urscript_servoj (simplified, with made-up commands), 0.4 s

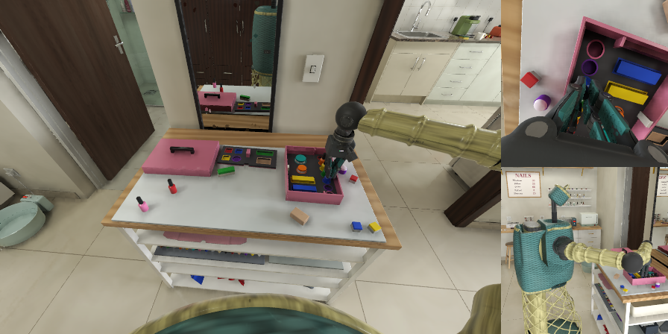R joints 104 69 75 115 93 86 -123, 646 -383 86, -1 0 -100, 21 98 0, 9. Torso joints 583. Base. Head -7 43. Camera 133 -11 617, 73 -9 -68, -12 -99 0
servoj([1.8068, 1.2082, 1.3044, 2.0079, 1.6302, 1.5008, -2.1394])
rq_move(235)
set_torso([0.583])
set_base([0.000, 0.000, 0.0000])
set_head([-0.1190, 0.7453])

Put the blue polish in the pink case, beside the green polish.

servoj([1.8036, 1.2066, 1.3009, 2.0068, 1.6266, 1.4953, -2.1389])
rq_move(241)
set_base([0.000, 0.000, 0.0003])
